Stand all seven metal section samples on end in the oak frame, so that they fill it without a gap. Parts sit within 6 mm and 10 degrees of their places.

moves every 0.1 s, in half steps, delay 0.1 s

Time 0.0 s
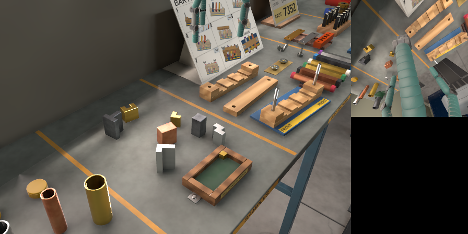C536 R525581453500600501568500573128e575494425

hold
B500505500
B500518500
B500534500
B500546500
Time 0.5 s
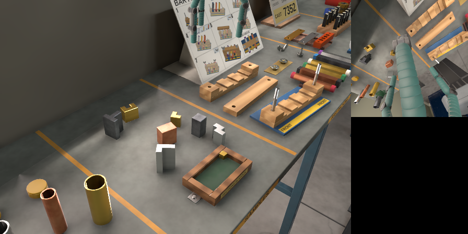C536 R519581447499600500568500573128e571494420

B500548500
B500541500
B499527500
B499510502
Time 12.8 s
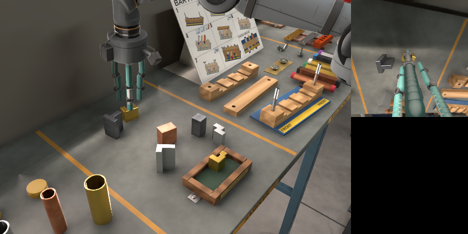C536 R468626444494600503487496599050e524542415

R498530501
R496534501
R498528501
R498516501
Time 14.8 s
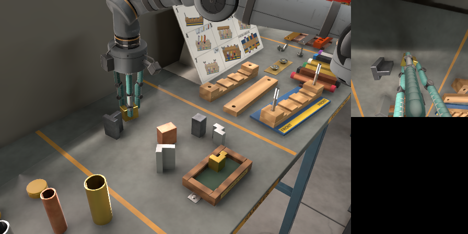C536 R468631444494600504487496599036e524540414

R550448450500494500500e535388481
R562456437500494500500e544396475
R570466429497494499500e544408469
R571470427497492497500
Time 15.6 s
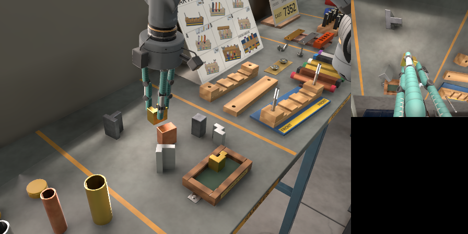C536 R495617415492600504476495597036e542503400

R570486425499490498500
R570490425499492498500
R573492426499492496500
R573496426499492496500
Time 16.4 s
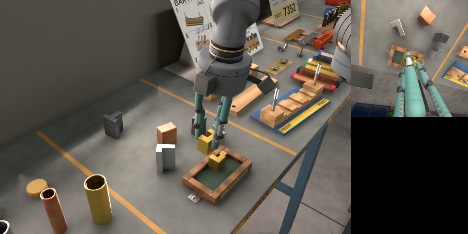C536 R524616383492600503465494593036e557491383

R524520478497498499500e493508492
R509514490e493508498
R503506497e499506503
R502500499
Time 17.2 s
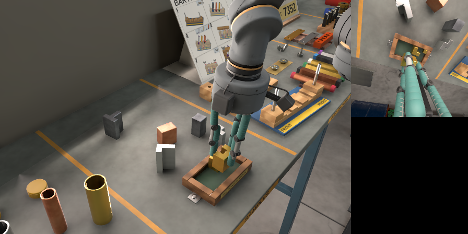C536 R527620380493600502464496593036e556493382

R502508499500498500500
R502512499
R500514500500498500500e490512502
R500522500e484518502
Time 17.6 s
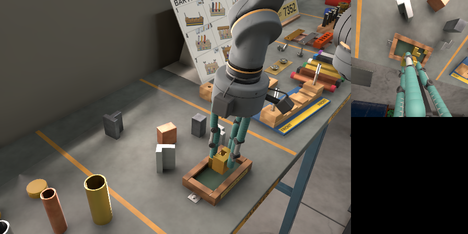C536 R527623380493600502463496593035e553495382

R500530500e480528503
R501532502e480528503
R500526500e488524502
R502516499
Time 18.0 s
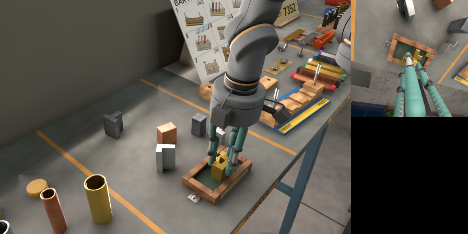C536 R526630380493600502463496593035e549500382

R502506499
hold
hold
R502502499500500500510
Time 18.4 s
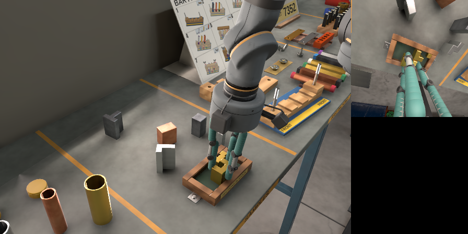C536 R526631380493600502463496593035e549501382

R502502499500500500508
hold
hold
R500498500
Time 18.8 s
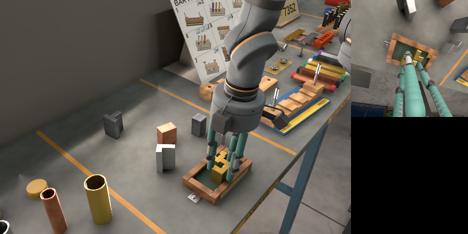C536 R527631380493600502463496593044e549501382

R500486500e517488505
R500466500e533478509
R500434500500498500500e556460513
R498408501500498500506
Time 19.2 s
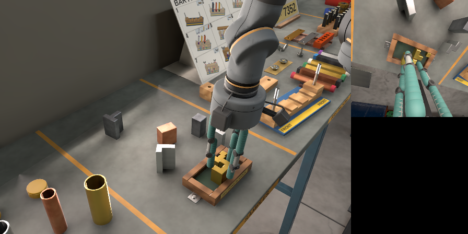C536 R527626380493600502463496593044e556496384

R495394504500496500500
R490394514501496497500
R476408539500496496500
R464426564500494496500
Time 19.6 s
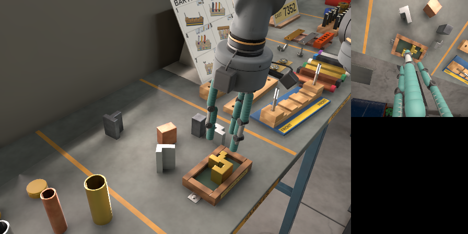C536 R524601384493600502460496591050e572488389

R469458590500494494500
R487488603500494494500
R511526598499494496500
R531556584499494496500
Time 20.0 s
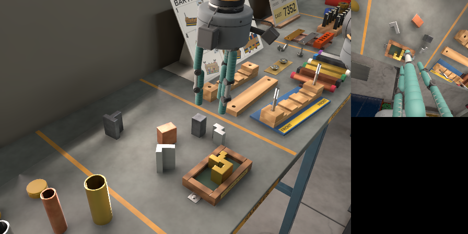C536 R521596401497600501456498590050e571490398

R538582563501496497500
R533594543502496499500
R522590524502496499500
R513578512
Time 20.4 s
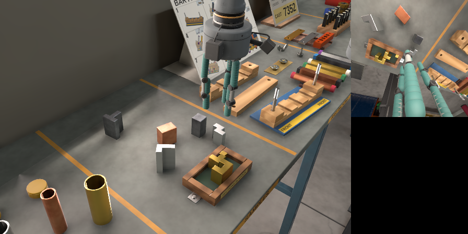C536 R528614413499600500452500588050e563496406

R506552504
R503528501
R500510500500498500500
hold
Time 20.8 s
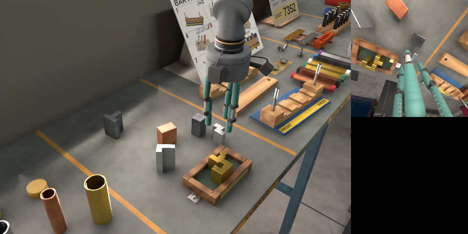C536 R529624414499600500452499588050e558500407

hold
R500506500
R502516499
R502524499
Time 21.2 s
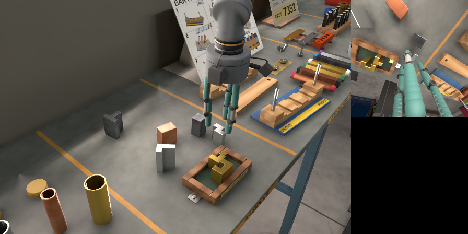C536 R529625414500600500451500587050e557501408

R500526500
R500522500
R499514498
hold
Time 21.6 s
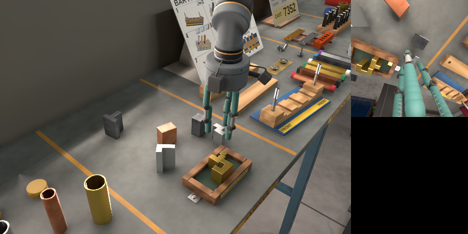C536 R529630414500600500451500587050e554504408

R500500500500500500460
R500500500500500500460
R500500500500500500460
R500500500500500500460
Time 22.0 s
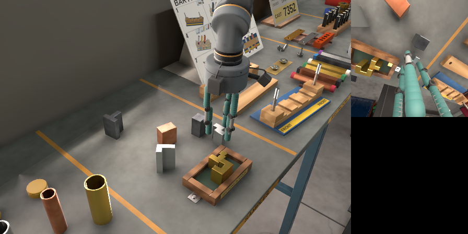C536 R529631414500600500451500587038e554504408

R500500500500500500465
hold
hold
hold
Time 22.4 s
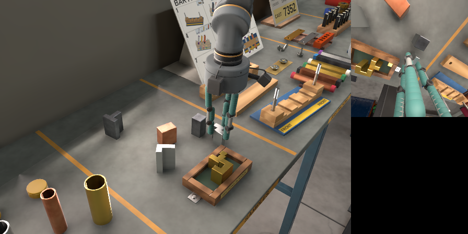C536 R529631414500600500451500587034e554504408

R500498500
R500488500500504500500
R500474500500514500500
R500456500500536500500
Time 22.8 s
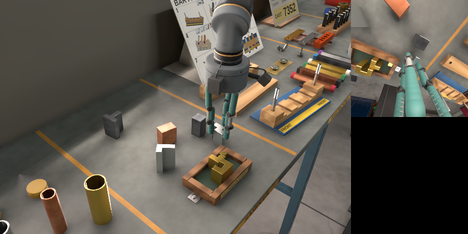C536 R529628414500600500455500589034e556502408

R501446497500556500500
R501450491500566500500
R498462484500566500500
R496476472502568499500
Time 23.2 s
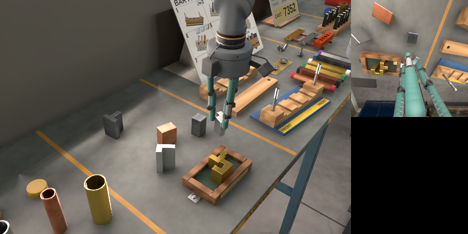C536 R529619413499600500493500600034e562496405

R494486462500570500500
R497492456500572500500
R496492455500572500500
R495496453500570500500
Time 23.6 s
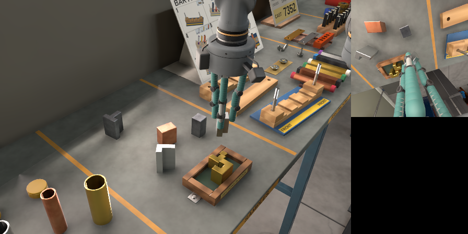C536 R528616405499600501544500590034e562493398

R495498451500568500500
R495502453500558500500
R496506459498544501500e491504480
R497508475498526501500e492506490
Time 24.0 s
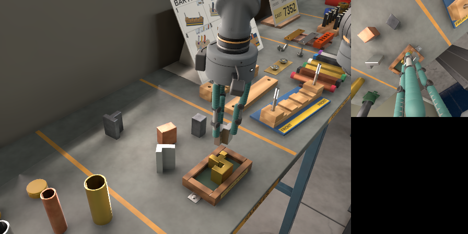C536 R527616394499600501579500561034e559493392

R499506492498512501500e495504498
Re498502501
hold
hold
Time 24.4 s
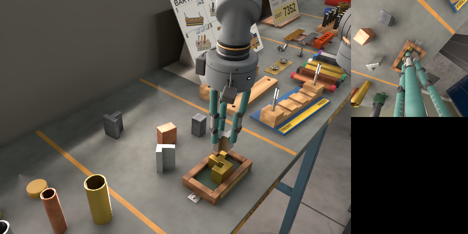C536 R527617392499600500584501554034e559493391

R500504500502502499500
R500510500502504499500
R500514500
R500516500
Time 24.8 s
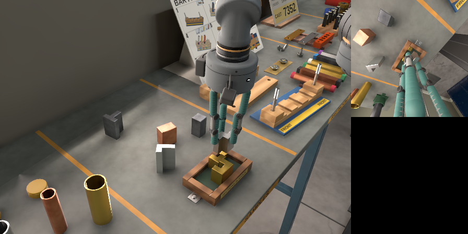C536 R527619392499600501585500552034e557494391

R502524499
R500534500
R500534500
R501528502
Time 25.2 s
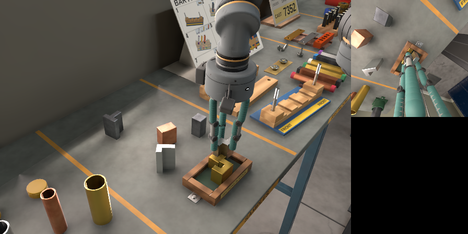C536 R527626392500600501585500552034e551498391

R501516502
R500508500
hold
hold
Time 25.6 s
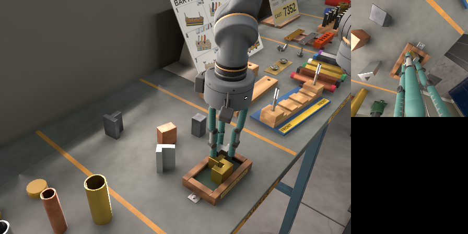C536 R527628392499600501585500552034e549499391

R500502500500500500510
R500502500500500500508
hold
R500500500
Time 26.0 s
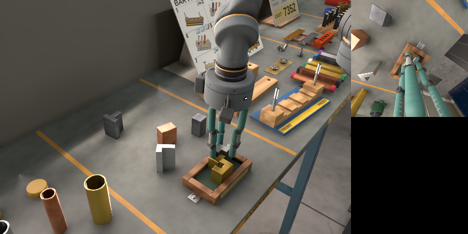C536 R527628392499600501585500552042e549499391

R500498500
R500486500
R500472500500498500500
R497454503500488500500
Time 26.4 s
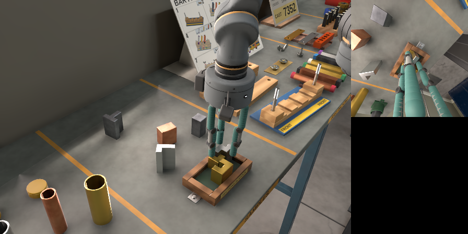C536 R527624392499600501584500554042e552497391

R488444509500474500508
R460458530499456498500
R433480548499438498500
R416498561499428498500
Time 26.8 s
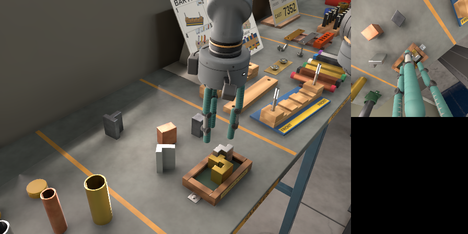C536 R517616400500600500559500581050e555496395

R416506561500424500500
R418512560501424502500
R420518559501428502500
R433524550501446502500
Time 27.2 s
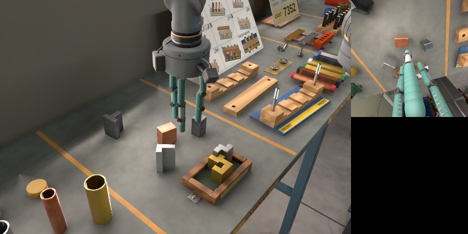C536 R500619413501600500510500599050e544506402

R451526535501466502500
R474518516501482504500
R491510505
hold
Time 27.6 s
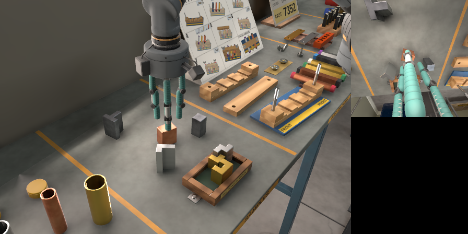C536 R495623416500600500499500600050e539511405

R500500500500500500500
hold
hold
R499508498
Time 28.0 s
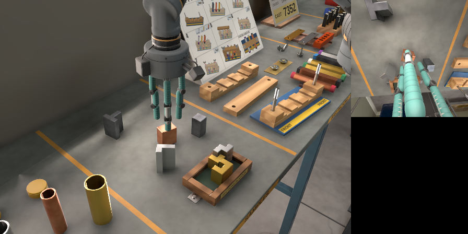C536 R495623416500600500499500600050e539511405

R499514498
R500518500
R500520500
R500516500
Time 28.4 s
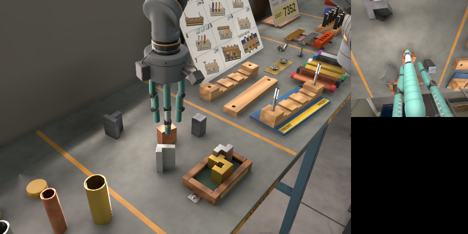C536 R495626416500600500499500600050e538513405

R500510500
hold
R500502500
R500500500501500502460
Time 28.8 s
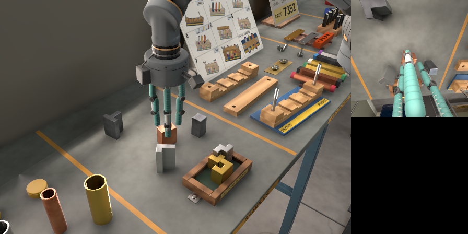C536 R495628416499600500499500600050e537514405

R500500500500500500460
R500500500500500500460
R500500500500500500460
R500500500500500500461
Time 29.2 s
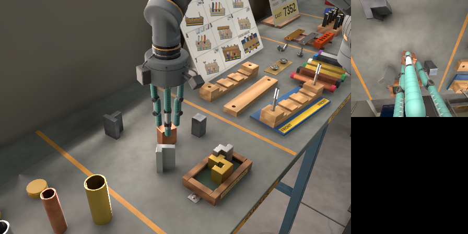C536 R495628416499600500499500600036e537514405

hold
hold
hold
R500498500
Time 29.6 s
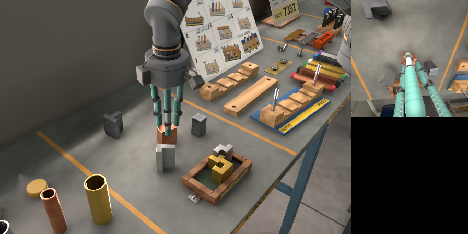C536 R495628416499600500499500600035e537514405

R502486499500498500500
R507470495
R525448482500494500500
R551430466500488500500
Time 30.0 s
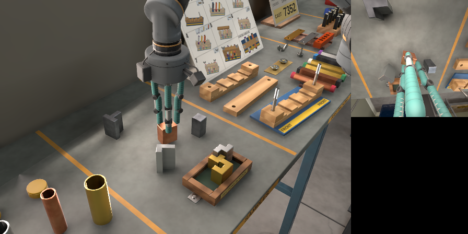C536 R498621414499600501495499600035e541510404

R574432451500484500500
R584446444500482500500
R589460440499482498500
R590468439499480498500
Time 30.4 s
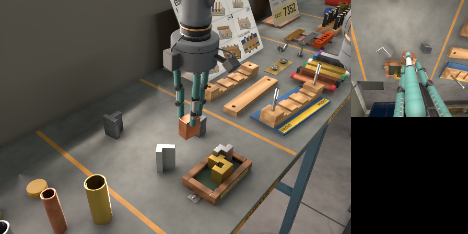C536 R514611403498600501483499599035e557496397

R592478438499482498500
R590486439499484496500
R571500450499488496500
R548510467
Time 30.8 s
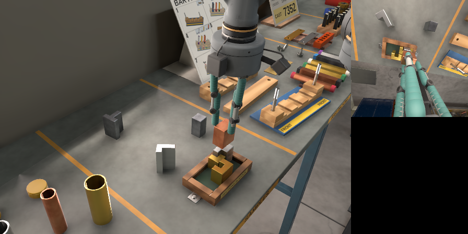C536 R533609390498600501471498596035e570489392

R524510483499496498500
R508504493
hold
hold
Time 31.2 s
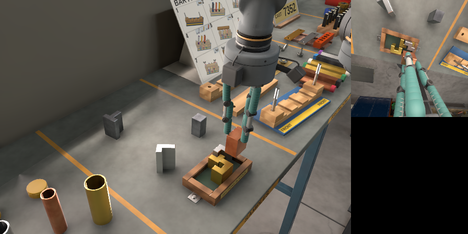C536 R535611388499600501470499595035e569489390

R500496500
hold
R502498499
R502502499e500506506
R501508502e495512508
R501514502498500501500e489510506
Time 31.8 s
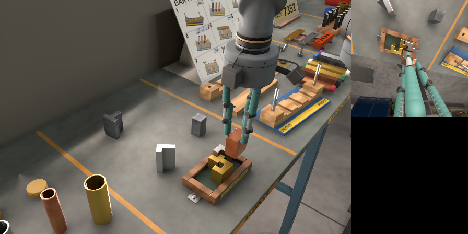C536 R535612389500600501470499595035e569490391

R500520500e484512504
R502532499e471518498
R500540500e463524497
R500538500e470526498
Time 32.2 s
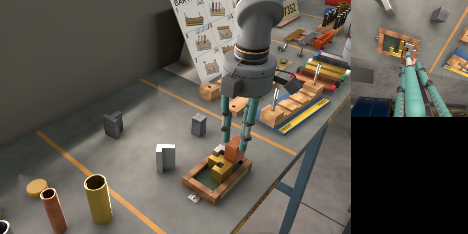C536 R535620389499600500470500595035e562494391

R500528500e481524501
R502516499e492516501
R502504499e498506501
R500498500e498504501
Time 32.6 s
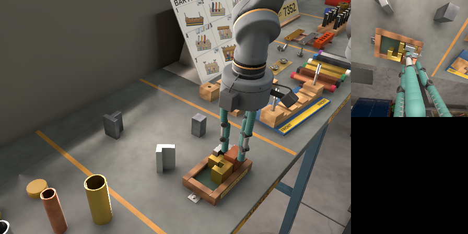C536 R535625388499600500470500595035e559497391

Re498502501
hold
hold
R500502500500500500510
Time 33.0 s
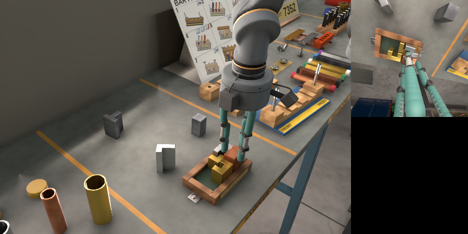C536 R534625388499600500470500595035e559497391

R500502500500500500508
hold
hold
R502496499
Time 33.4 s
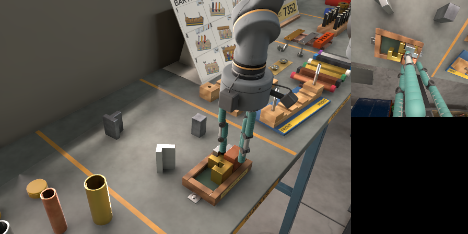C536 R534625388499600500470500595043e559498391

R502486499
R495476510500498500500
R484470532500494500500
R471474553500488500506
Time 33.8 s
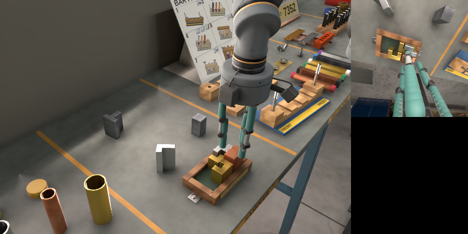C536 R533620391499600500468499595043e562495393

R461482572500484500500
R455488581500480500500
R454494583502478499500
R456500582502478499500
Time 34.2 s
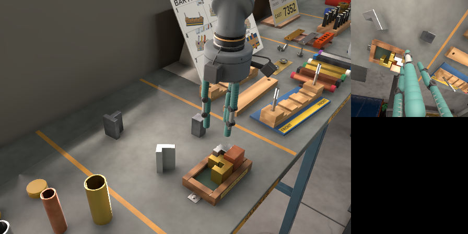C536 R523617410500600500453500588049e561497403

R455506581502480499500
R460512570501484502500
R472518551501490502500
R483516530503494501500
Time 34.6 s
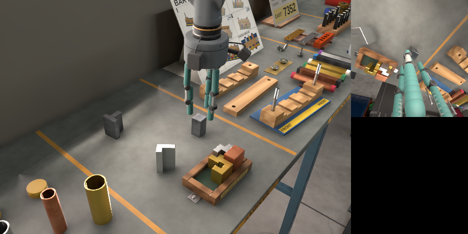C536 R516620423500600499445500583049e555503411

R493510511
R498504501
R500502500
hold
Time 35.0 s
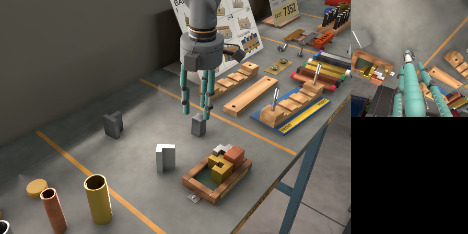C536 R515621425500600501444499583049e554505412

hold
hold
R499510498
R500522500
R500530500
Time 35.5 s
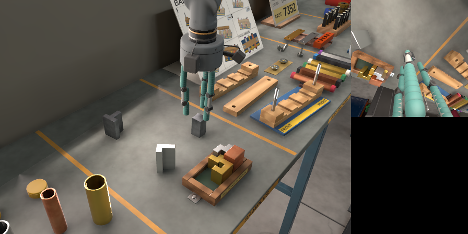C536 R515624424500600501444499583049e553506412

R500532500
R500526500
R500516500
R500506500
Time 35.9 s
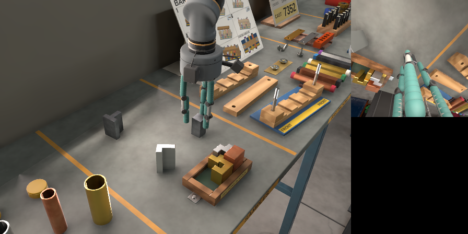C536 R515629424500600501444499583049e550509413

hold
hold
hold
R500500500500500500460
R500500500500500500460
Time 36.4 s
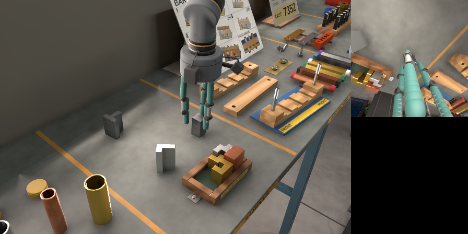C536 R515629424499600501444499583048e550509413

R500500500500500500460
R500500500500500500460
R500500500500500500465
hold
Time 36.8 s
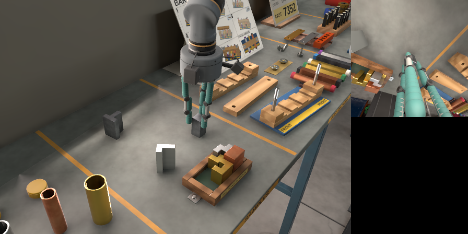C536 R515629424499600501444499583035e550509413

hold
hold
R500494500
R500484500
